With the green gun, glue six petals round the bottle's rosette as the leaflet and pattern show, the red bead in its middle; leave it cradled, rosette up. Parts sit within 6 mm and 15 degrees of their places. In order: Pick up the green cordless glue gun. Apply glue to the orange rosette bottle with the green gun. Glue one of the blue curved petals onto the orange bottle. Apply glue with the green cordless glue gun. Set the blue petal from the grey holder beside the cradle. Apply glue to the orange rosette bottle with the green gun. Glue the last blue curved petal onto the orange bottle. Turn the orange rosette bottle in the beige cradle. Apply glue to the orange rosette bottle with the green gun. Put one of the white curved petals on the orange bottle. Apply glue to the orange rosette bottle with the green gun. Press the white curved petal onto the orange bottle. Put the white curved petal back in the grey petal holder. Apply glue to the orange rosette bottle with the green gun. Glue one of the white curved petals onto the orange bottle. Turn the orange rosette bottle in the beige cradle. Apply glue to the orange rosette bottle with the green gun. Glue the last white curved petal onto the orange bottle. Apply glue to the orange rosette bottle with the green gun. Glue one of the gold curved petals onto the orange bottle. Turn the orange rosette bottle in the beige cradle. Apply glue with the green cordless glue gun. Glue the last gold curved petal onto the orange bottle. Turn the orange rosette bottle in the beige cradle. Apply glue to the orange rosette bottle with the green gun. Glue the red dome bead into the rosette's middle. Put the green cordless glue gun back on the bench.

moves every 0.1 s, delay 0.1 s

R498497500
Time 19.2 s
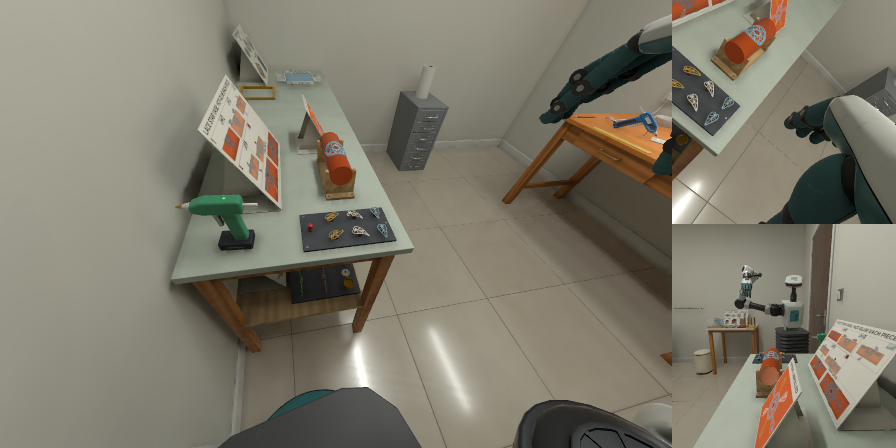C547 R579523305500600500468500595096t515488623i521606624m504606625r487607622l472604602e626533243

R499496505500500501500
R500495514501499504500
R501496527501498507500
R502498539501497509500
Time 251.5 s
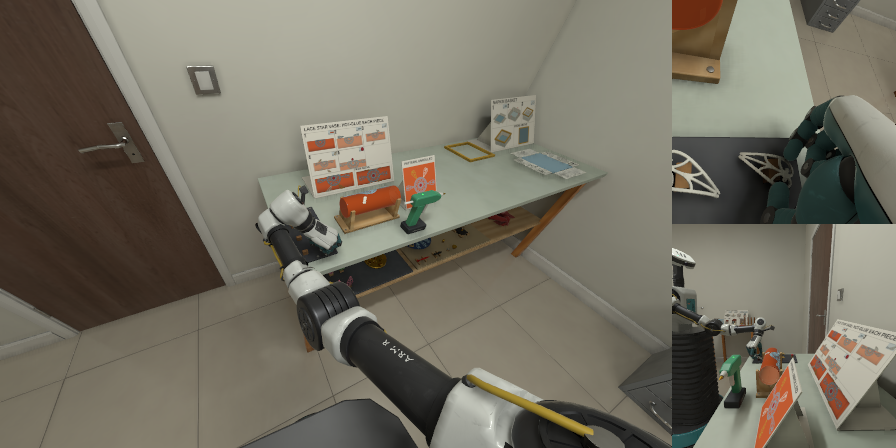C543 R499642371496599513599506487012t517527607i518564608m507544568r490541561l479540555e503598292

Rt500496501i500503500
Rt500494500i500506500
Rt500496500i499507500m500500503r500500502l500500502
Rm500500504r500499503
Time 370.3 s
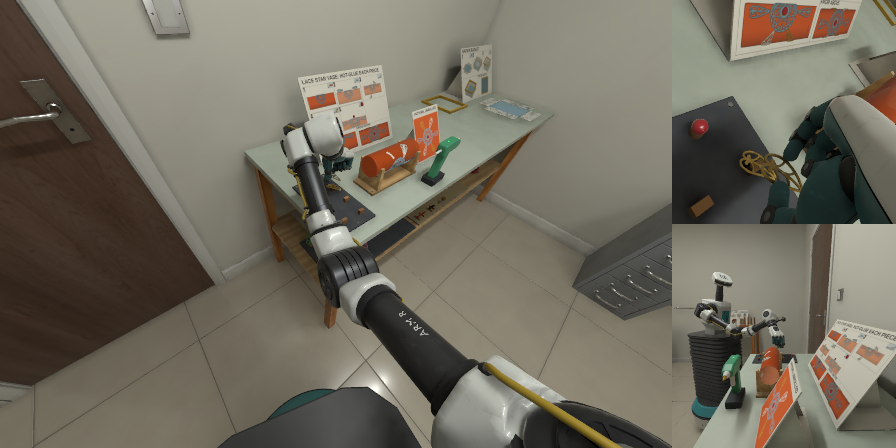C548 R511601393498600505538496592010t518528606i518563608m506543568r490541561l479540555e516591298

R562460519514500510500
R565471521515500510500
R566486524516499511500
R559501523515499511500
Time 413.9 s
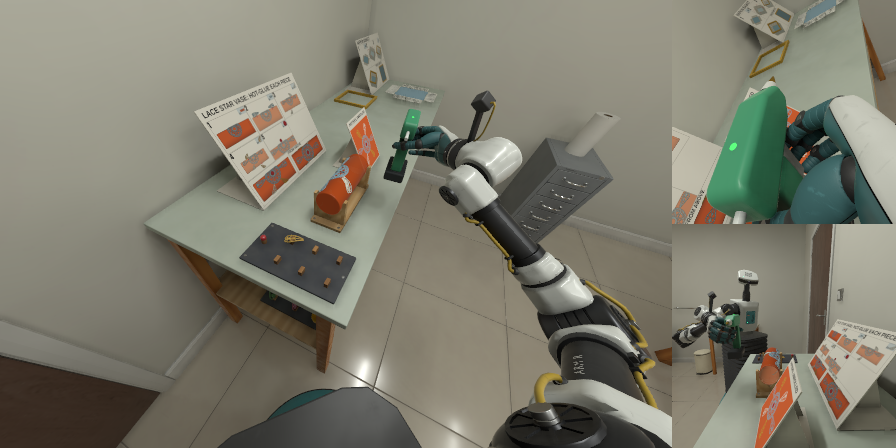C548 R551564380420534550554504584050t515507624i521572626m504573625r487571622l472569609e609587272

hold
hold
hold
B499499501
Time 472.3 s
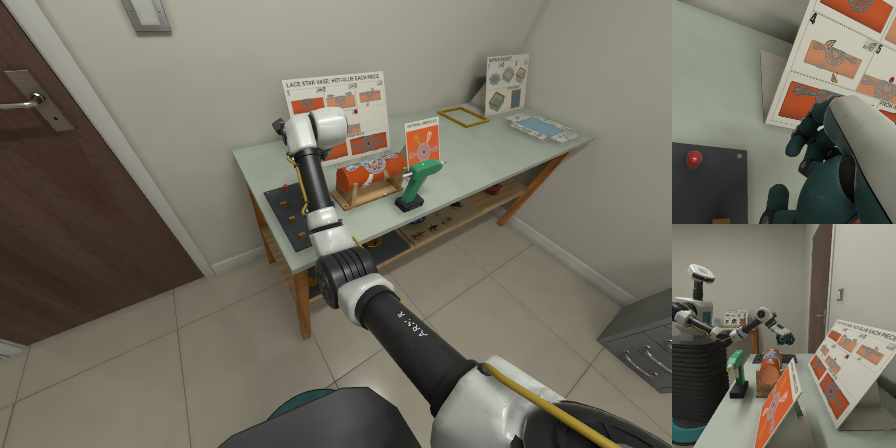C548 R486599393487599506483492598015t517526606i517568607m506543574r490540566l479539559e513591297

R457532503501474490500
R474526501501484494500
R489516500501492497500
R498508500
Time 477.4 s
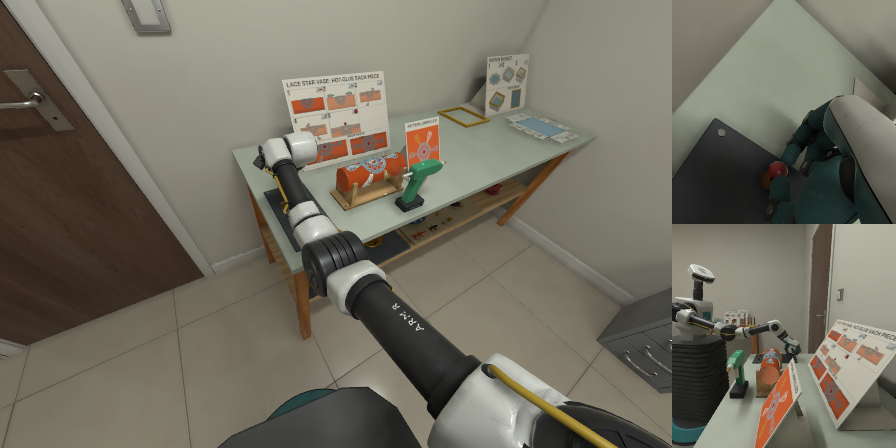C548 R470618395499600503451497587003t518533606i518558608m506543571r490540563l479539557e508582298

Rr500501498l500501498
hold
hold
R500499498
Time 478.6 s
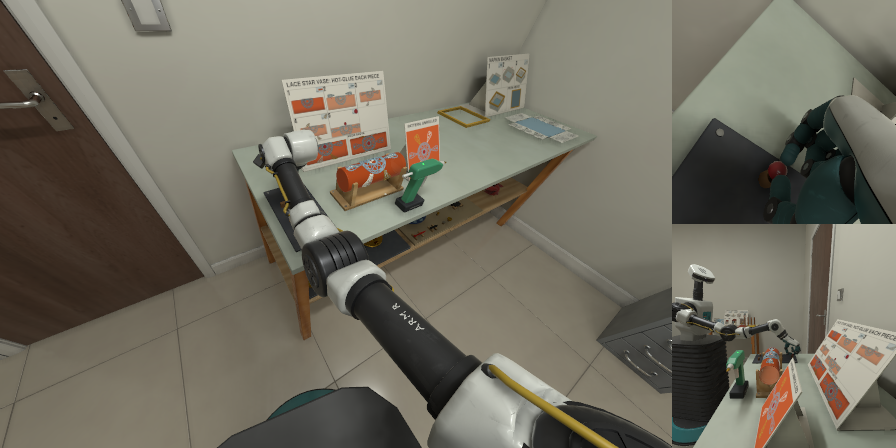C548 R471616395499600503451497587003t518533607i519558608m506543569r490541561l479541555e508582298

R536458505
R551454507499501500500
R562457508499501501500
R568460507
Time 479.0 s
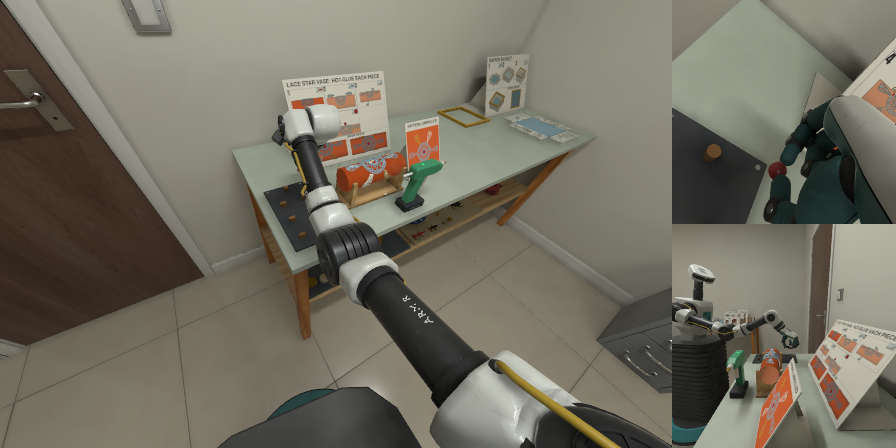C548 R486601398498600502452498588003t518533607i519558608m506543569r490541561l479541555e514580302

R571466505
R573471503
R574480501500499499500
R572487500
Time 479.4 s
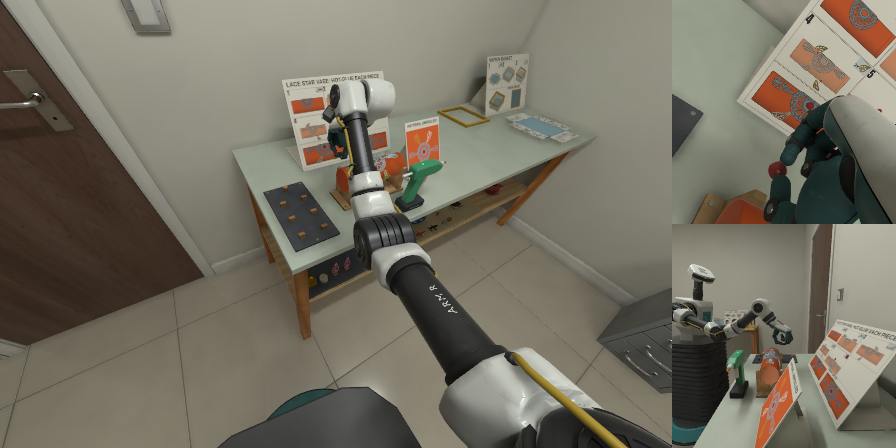C548 R515589400498600501453498588003t518533607i519558608m506543569r490541561l479541555e530579308

R562497498501499499500
R548503498
R527508498
R512507498
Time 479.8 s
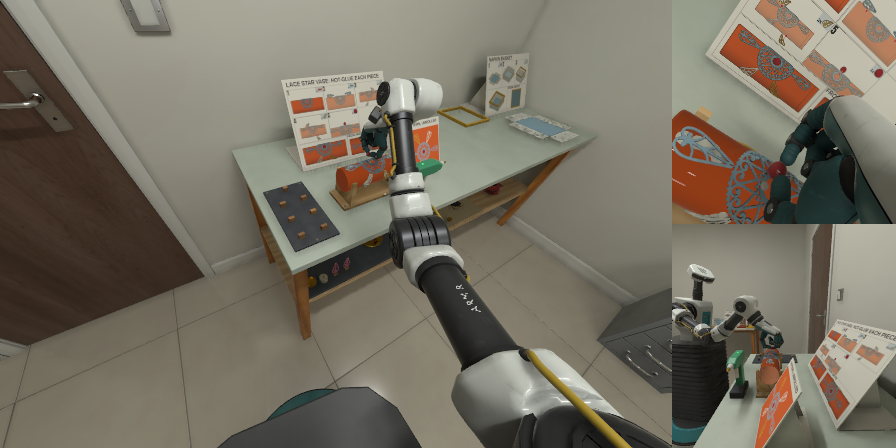C548 R538588399499600502452497587003t518533607i519558608m506543569r490541561l479541555e546580310

R502504498
hold
R500498499
hold
hold
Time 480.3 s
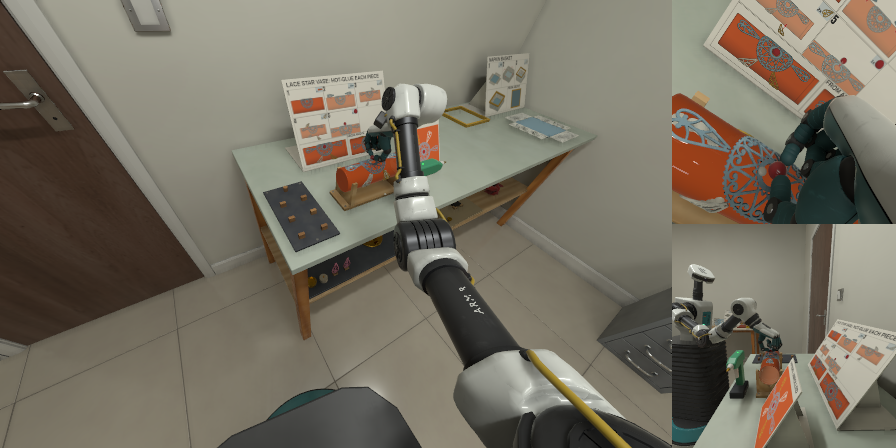C548 R539590399499600502452497587003t518533607i519558608m506543569r490541561l479541555e549581309

R499501499
R499504499
R499506499
R499504498501499500500
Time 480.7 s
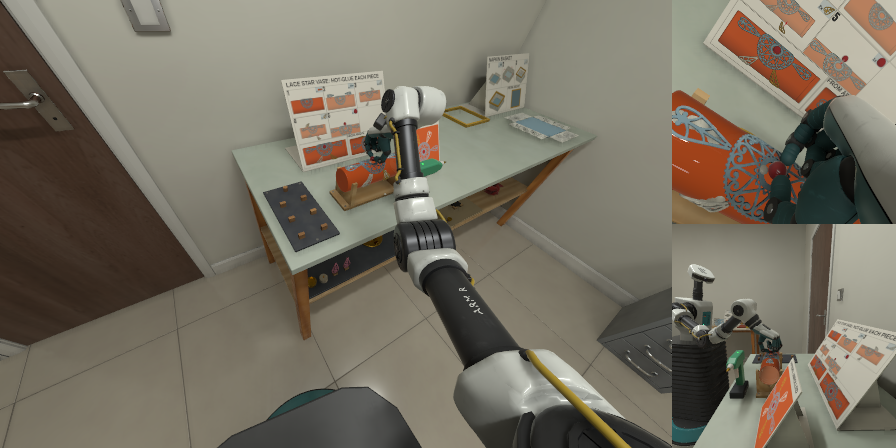C548 R540592399499600502452497587003t518533607i519558608m506543569r490541561l479541555e549582309

R500501498
R500499498
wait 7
R499499499
hold
R499500498
hold
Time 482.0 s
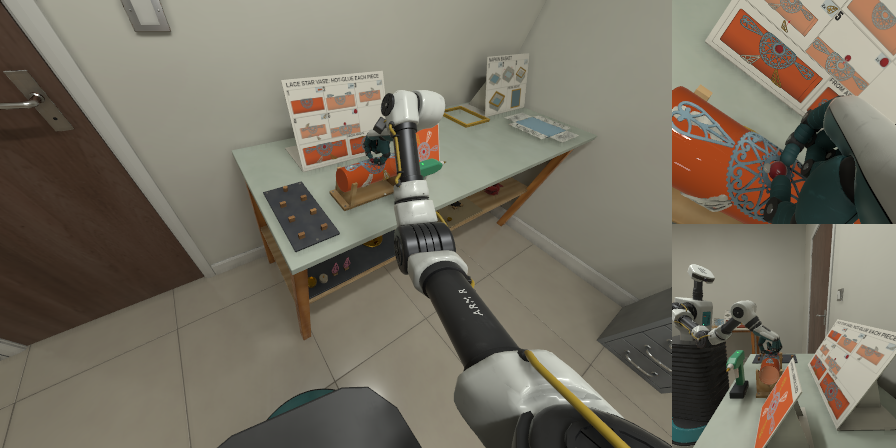C548 R539593400499600503451497587003t518533607i519558608m506543569r490541561l479541555e550583308

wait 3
R499500499
hold
R499499499
hold
hold
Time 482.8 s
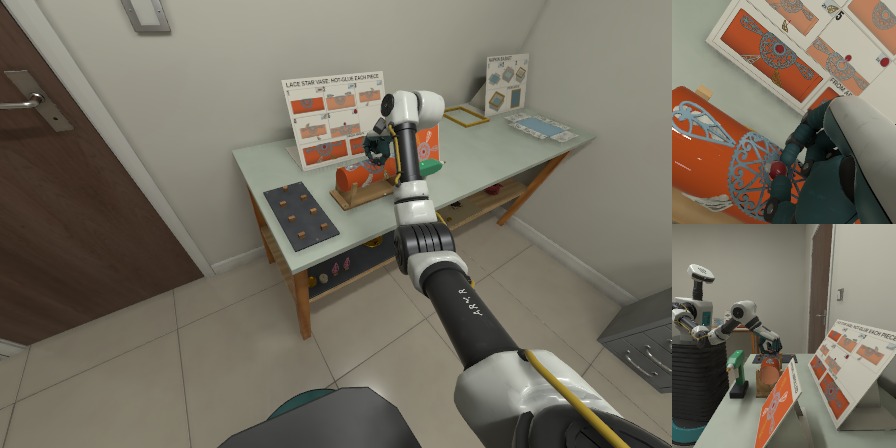C548 R539593400499600503451497587003t518533607i519558608m506543569r490541561l479541555e550583308

hold
R499498499
Ri500497499
Rt500501500i500499500
Rt500499500i500501500
Rt500496500i500504500
Rt500495500i500505500
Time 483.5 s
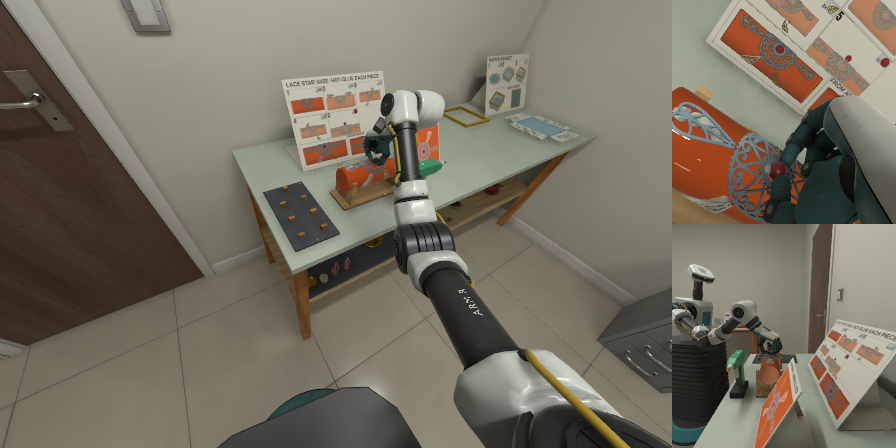C548 R539593400499600503451497587003t518533607i519559608m506543569r490541561l479541555e550583308

R500498498t500497500i499505500m500500501r500500501l500500501
Rm500500503r500500502l500500502
Rt500501500m500500504
Rm500500504r500500502l500500502
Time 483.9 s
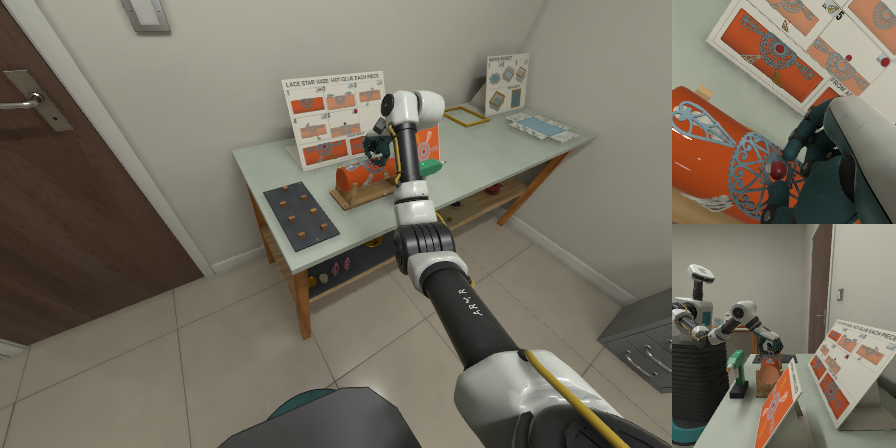C548 R539593399499600503451497587010t518529607i518564608m506543571r490541563l479540557e550583308

Ri500500499r500500502
R499497499r500500502
R499495499r500500502l500499501
R499492498
R500485498m500500501
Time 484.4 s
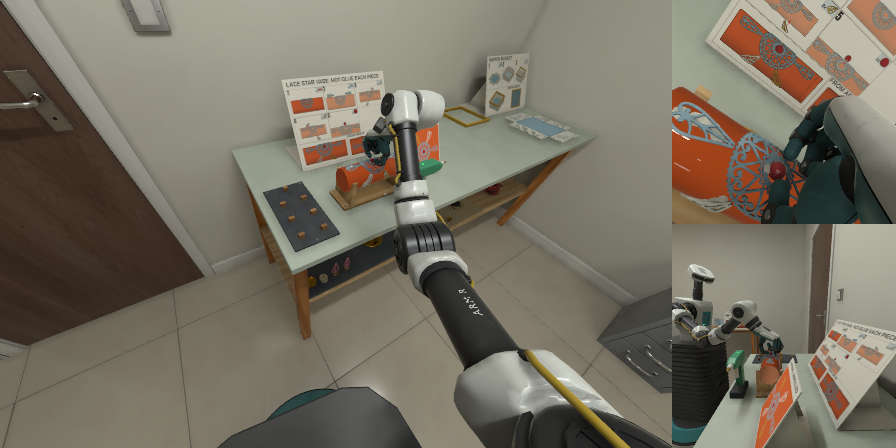C548 R539593400499600503451497587009t518529607i518564608m506543574r490541565l478540558e550583308

R500479498l501499501
R499478499
R499483498
R499489498
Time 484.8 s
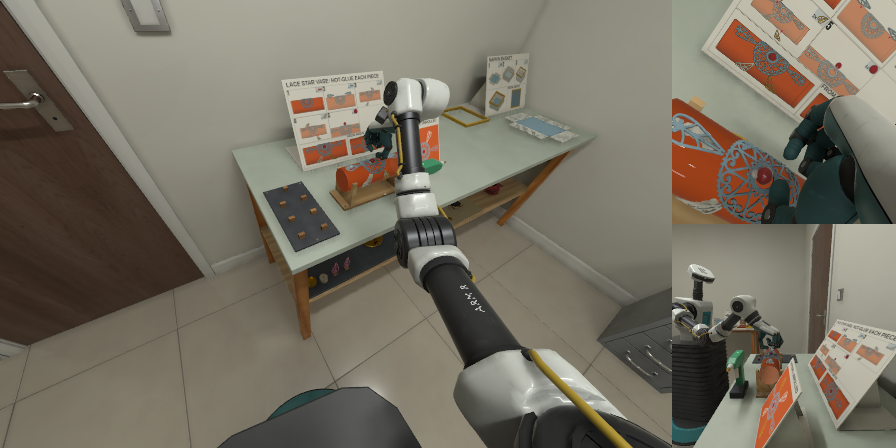C548 R539587399499600503451497587009t518530607i518564608m506543574r490540566l479539560e549579310

hold
hold
hold
R499497499499506499500
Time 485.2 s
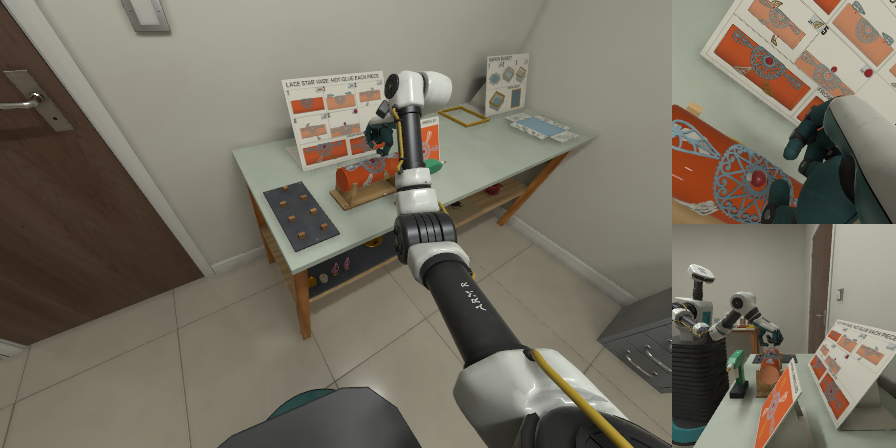C548 R539585399499600503451497587009t518530607i518564608m506543574r490540566l479539560e549578310

R499495500499514498500
R498493501498526496500
R498491500497536494500
R497489499498544493500
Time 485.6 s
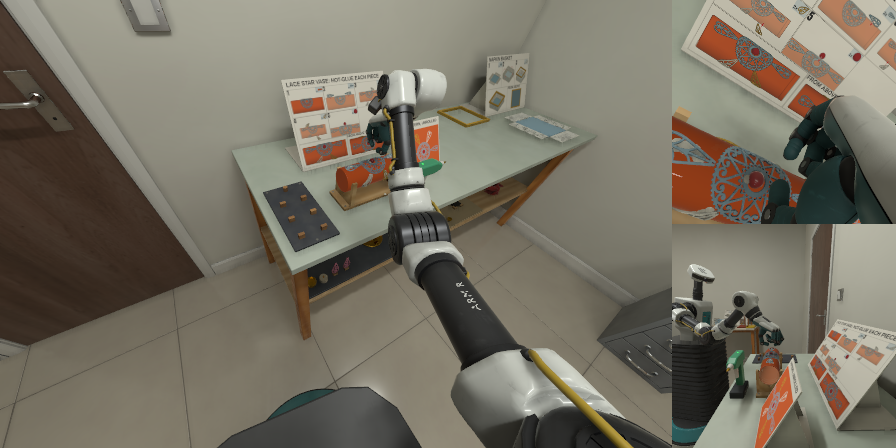C548 R539584400502600501467499595009t518530607i518564608m506543574r490540566l479539560e545578310

R497489497501548491500
R497489495504549490500
R497489493506549489500
R498489492509547488500
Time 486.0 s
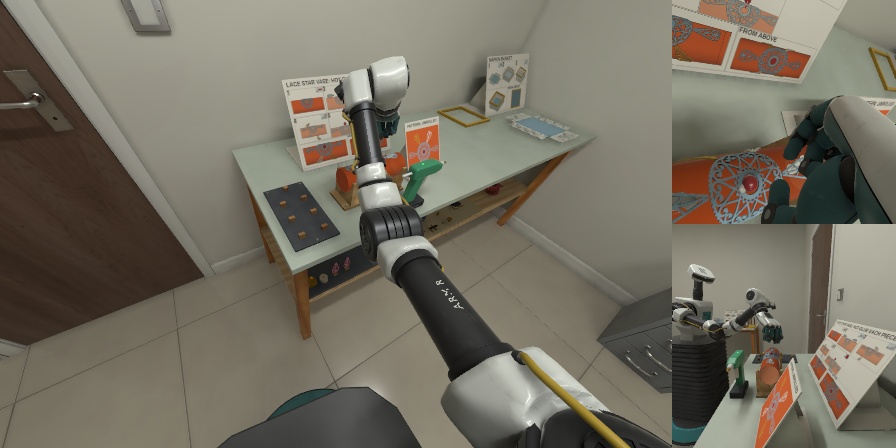C548 R539580399511599497529500596009t518530607i518565608m506543574r490540566l479539560e530574310

R498490491510542488500
R498493492509531490500
R498495494506520493500
R499497496503510496500
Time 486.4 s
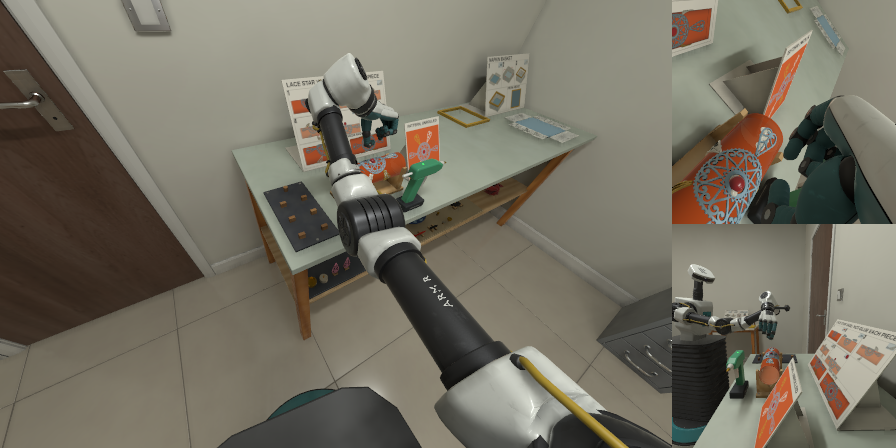C548 R539577397524597499574482564009t518530607i518565608m506543574r490540566l479539560e521568309

hold
hold
hold
Rt500499501i499501502
Rt500493509i499509511m500501509r500499505l500500501
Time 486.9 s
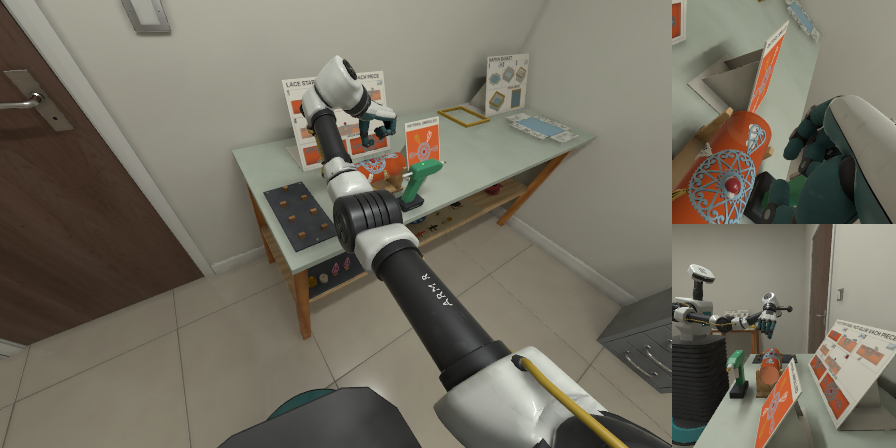C548 R539577396527596499579478557009t518530607i518565608m506543574r490540566l479539560e520566309

Rt501480517i499524517m498513534r499501525l501498514
Rt501467516i502534514m497544548r496526550l499510538
Rt499467507i504530504m498558538r496560549l493541546
Rt497478500i505516499m500543517r498560528l491562528
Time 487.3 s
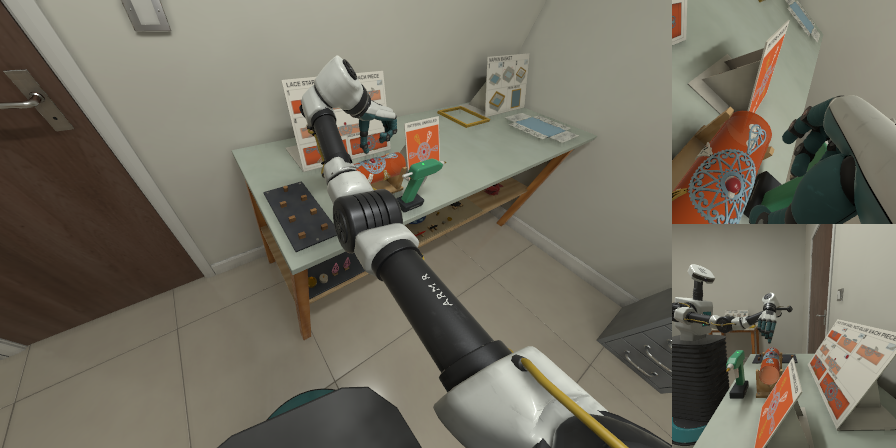C548 R539577396527596499579478557064t518503625i517596626m503568619r488551607l479540588e520566309

Rm501522501r501535506l494551506
Ri501503499m500510499r501516498l499526494
Rr500508499l501509496
Rm500504500r500506499l500505497
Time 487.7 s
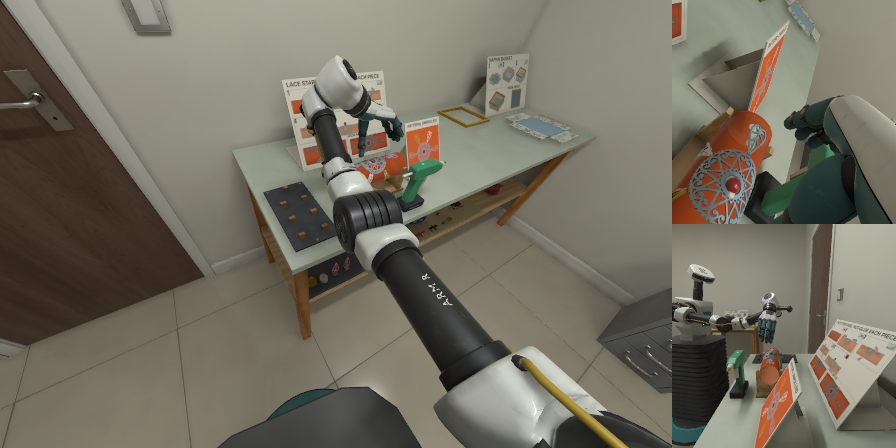C548 R539577396527596499579478557096t516488623i521605624m504604625r487603623l472600605e520566309

hold
R502498497499497500500t499516501i500486501m500488500r500490500l500491504
R507496496497491502500i500485501r500488500
R514495494495483503500t500508501i500487500m500488500r500489499l500495502
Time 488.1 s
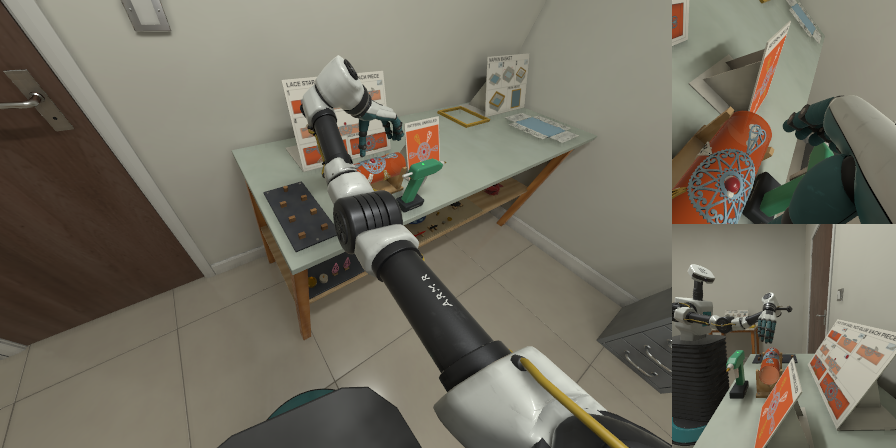C548 R539577396527596499577479560087t515497624i521597626m504599625r487601622l472596607e520567309

R521492491493474503500t500504500i500496500r500497499l500499501
R525492489492466503500t500503500m500499500r500495500
R529490486492459501500t500508500i500499500
R532489482492453499500t500501500m500497500
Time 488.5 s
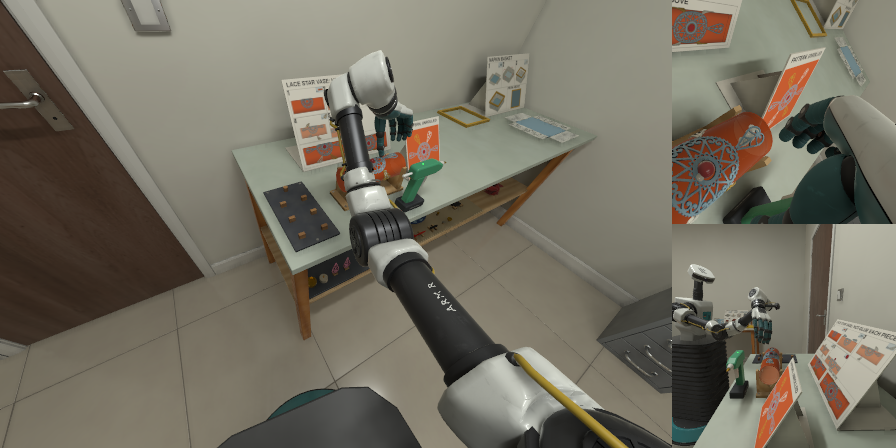C548 R548575393523597499550489586072t515504624i521590626m504592625r488592621l473591608e528576309

R532489479494450496500m500497500
R532489477496449494500i500501500
R529493478497453492500
R525498481498460492500
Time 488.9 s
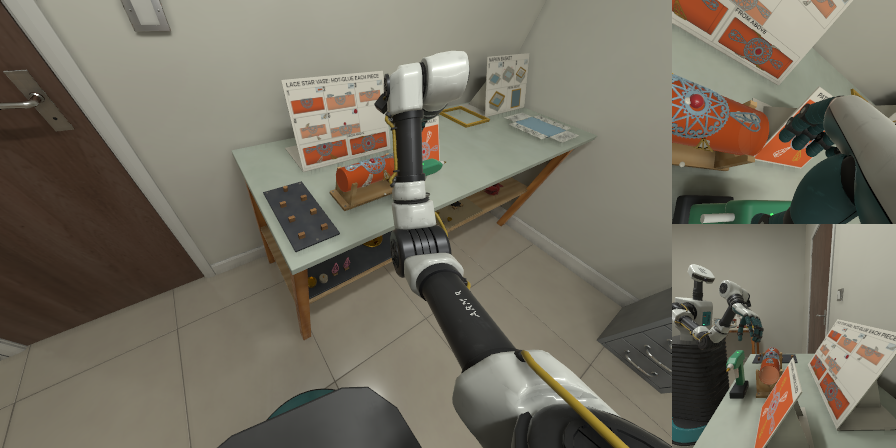C548 R560571385527596508484496599069t515505624i521589625m504590625r487590622l473592608e548585308

R518504486499471494500
R512507493499484497500
R506506498499494499500
hold
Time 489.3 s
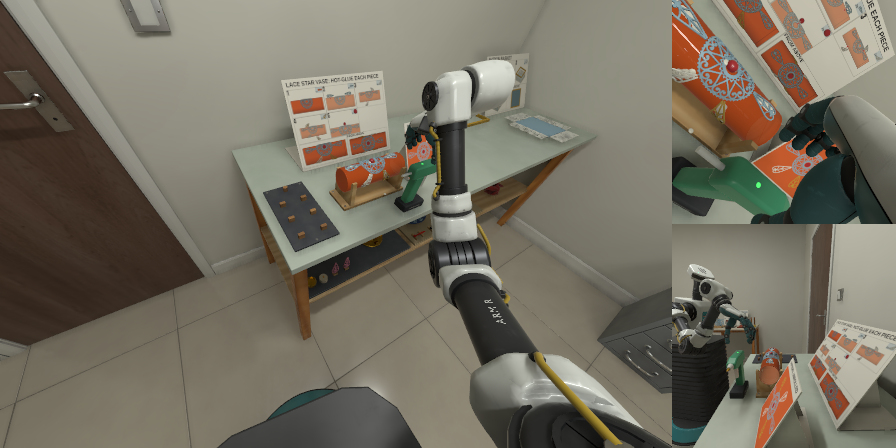C548 R567573382530594517451500587070t515505624i521589625m504590625r488590622l473592608e567587303

hold
hold
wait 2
R501503499
R503508500500502500500
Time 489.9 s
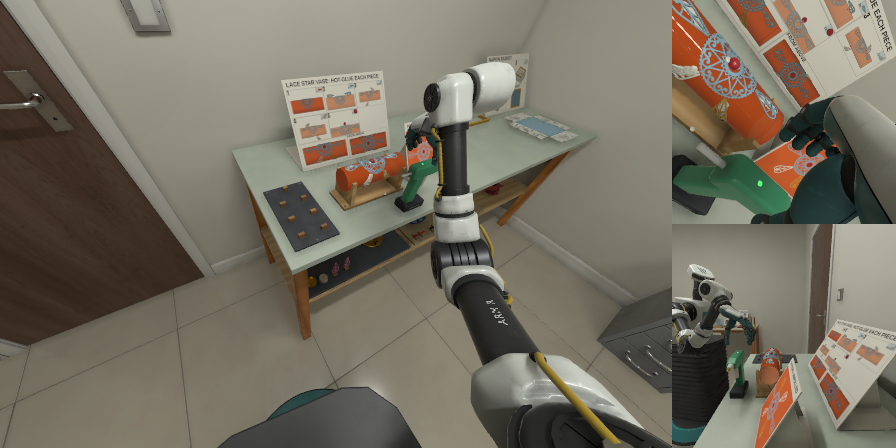C548 R568574382530594517451500587070t515505624i521589625m504590625r488590622l473592608e568587303

R506515502
R507519503501502500500t500505500i500494500m500494500r500494500l500494501
R508522503i500490500m500490500r500490500l500493501
R507521502t500505500i500495500m500495500r500495500l500493501
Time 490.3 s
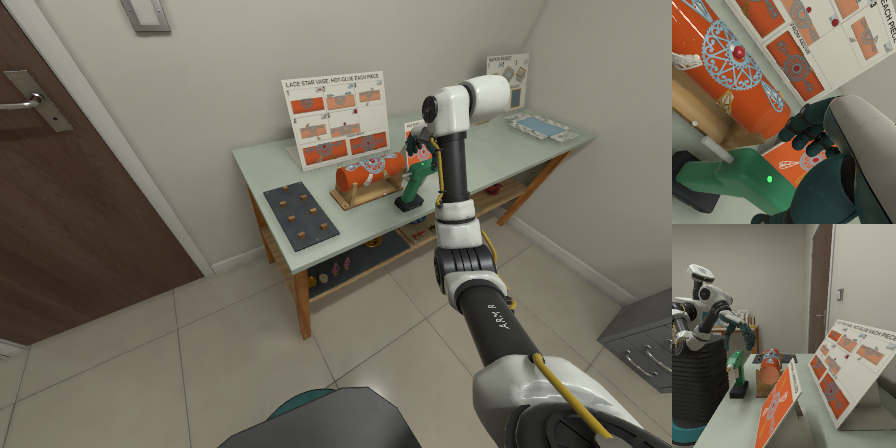C548 R570580383530594516453500588068t515505624i521588625m504588625r488589622l473590609e571590300

R506517502t500505500i500495500m500495500r500495500l500496500
R504512501t500504500
Rt500501500i500499500m500499500
R500500499t500508500i500496500m500498500
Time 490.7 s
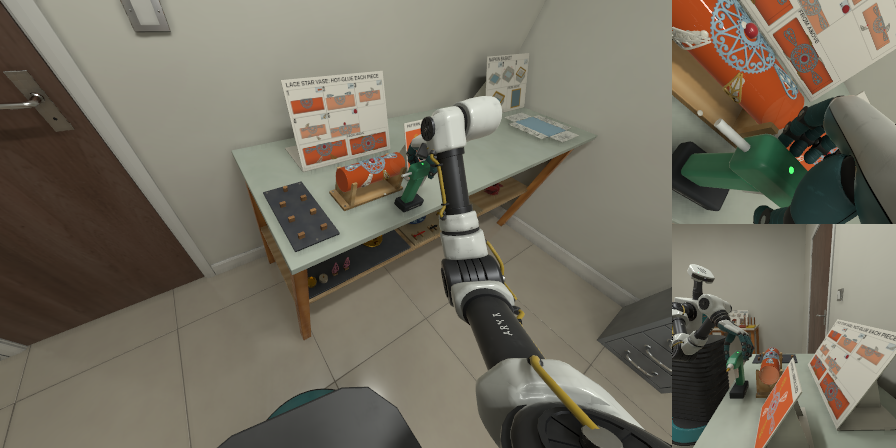C548 R572588384530594516453500588053t515512624i521580625m504580625r488581622l473582609e575594297

Rt500501500i500499500m500499500
Rt500508500i500495500m500497500r500494500l500494500
Rt500504500i500495500m500495500r500495500l500496500
Ri500495500m500495500r500495500l500496500
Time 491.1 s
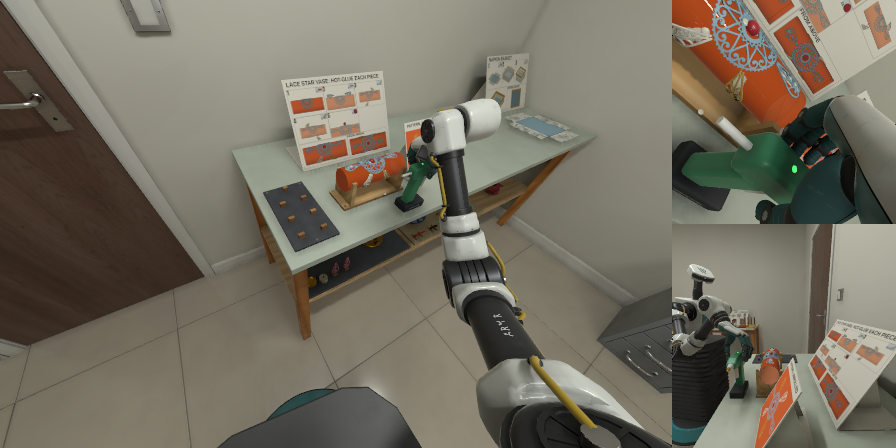C548 R573588384530594516453500588047t515516624i521578625m504579625r488579622l473581609e575594297

Rt500504500i500495500m500495500r500495500l500496500
Rt500504500i500495500m500495500r500494500l500496500
Rt500504500i500495500m500495500r500494500l500496500
Rt500504500i500495500m500495500r500494500l500495500
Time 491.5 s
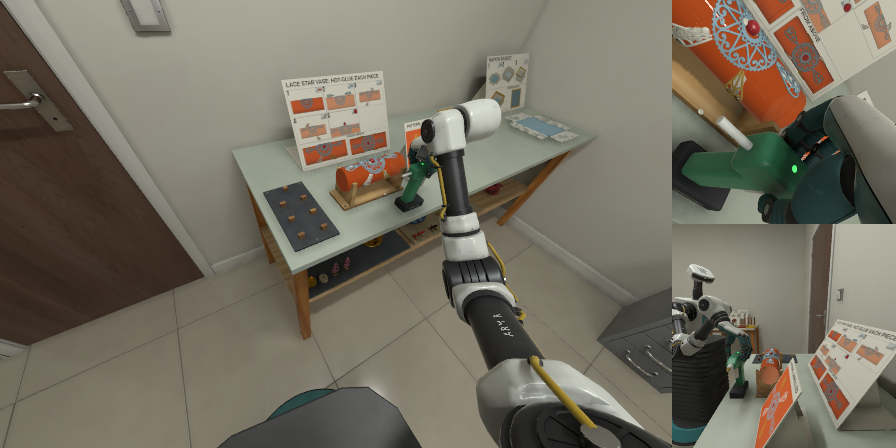C548 R573588384530594516453500588035t515522624i521571625m504572625r488571622l473575609e575594297

Rt500504500i500494500m500495500r500494500l500495500
Rt499500500i500499500m500495500r500500499l500495500
Rt500502500i500498500m500499500r500498499l500494500
Rt501514497i500493498m500498499r500497499l500494500
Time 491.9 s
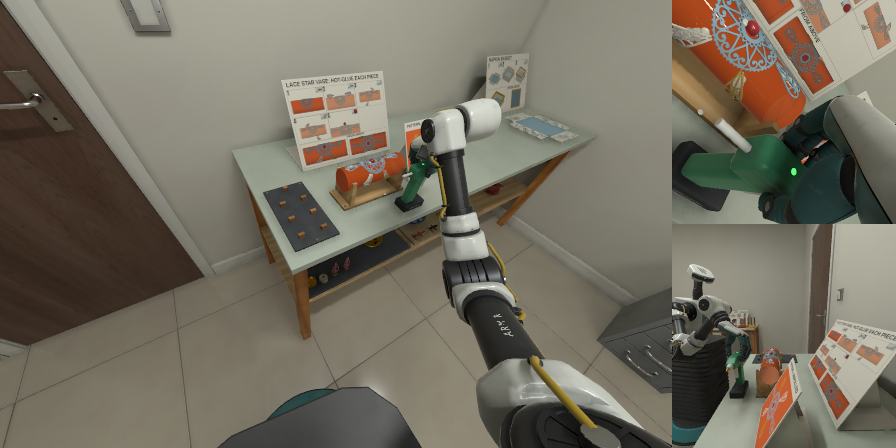C548 R573588384530594516453500588029t515522625i521567626m504567626r487567622l472569609e575594297

Rt502525493i500487496m500496498r500498499
Rt503531489i500484495m500493497r500496499
Rl500498500
Rt502529490i499483495m500492497
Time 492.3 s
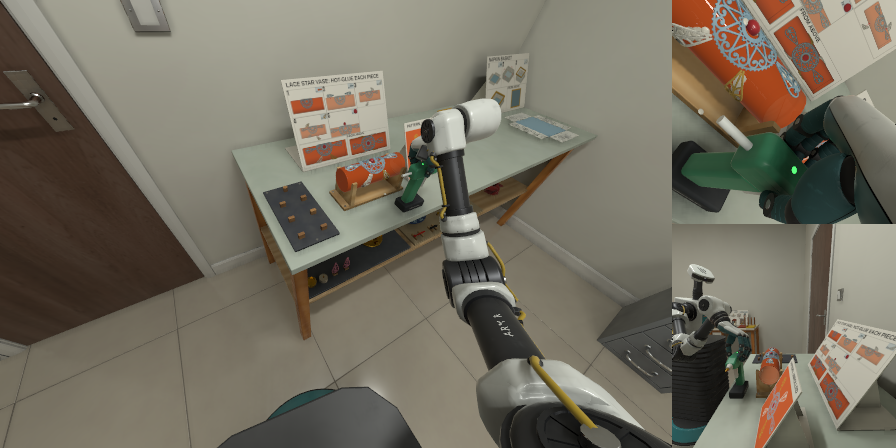C548 R573588384530594516453500588027t516525624i521566626m504567625r487567621l472564609e575594296

Rl501497499
Ri499483494r501496499
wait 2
R499496499m501492497l500500501
R499493499
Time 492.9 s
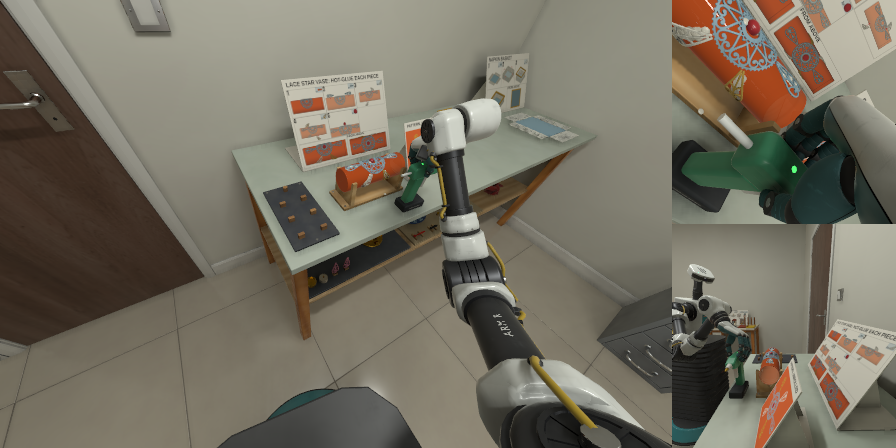C548 R573588384530594516453500588026t516525624i521566626m503567625r488566621l473562609e575594297

R499486499
R499477498
R499465498
R498456498
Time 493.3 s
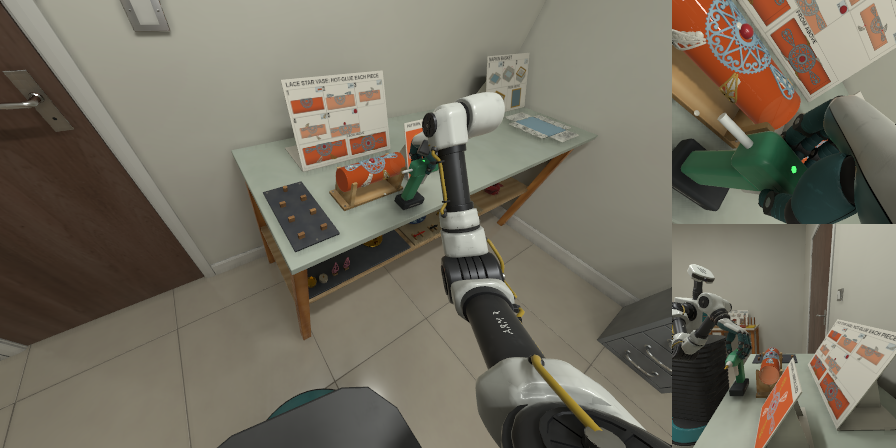C548 R572584384530594516453500588026t516525624i521566626m504567625r488566622l472562610e574592298

R495448500502499501500
R491444501504497501500
R486441502506496501500
R482442503508494502500
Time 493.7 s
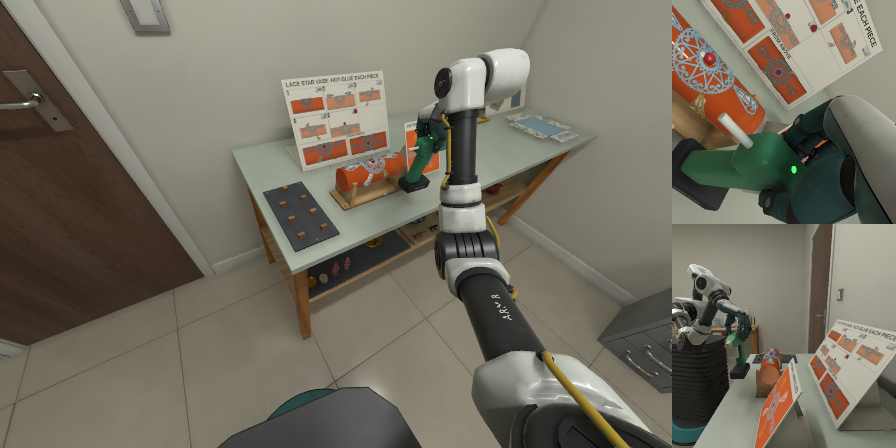C548 R571566385529594519452497588026t516525624i521566626m504567625r488566622l472562610e568581306

R473448505508492504500t500529490r500496499l501500499
R464457507506489505500
R454470507502487506500
R447479505498485506500
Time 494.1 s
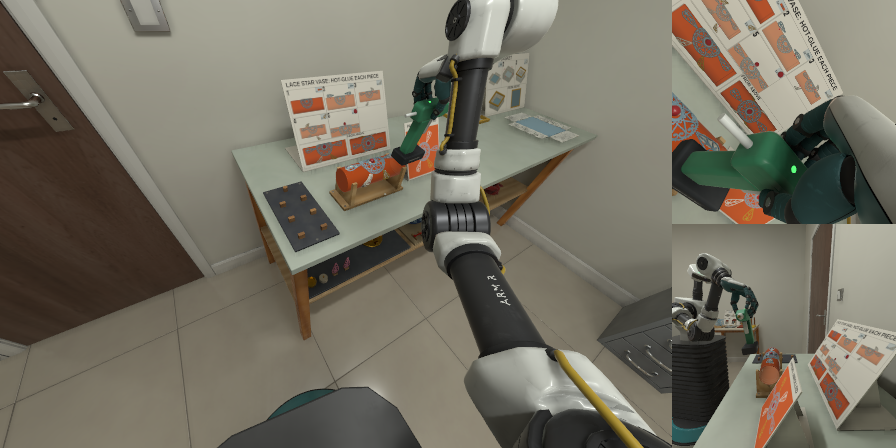C548 R561547388522593530443487581026t516525624i521566626m504567625r488566622l473562609e559569312

R445486501495484506500
R448488497495484505500
R460490495496488503500
R473492495497492502500
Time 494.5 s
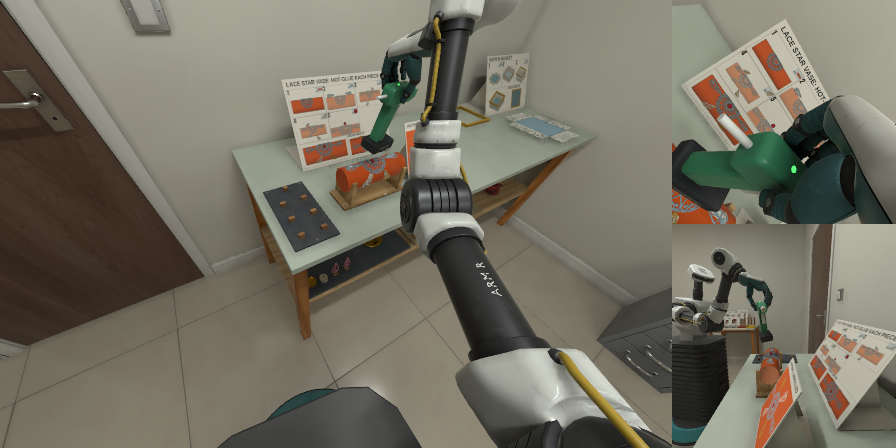C548 R540541389508595529428486568026t516525624i521566626m504567625r487566622l473563609e547560314

R487495496
hold
hold
hold
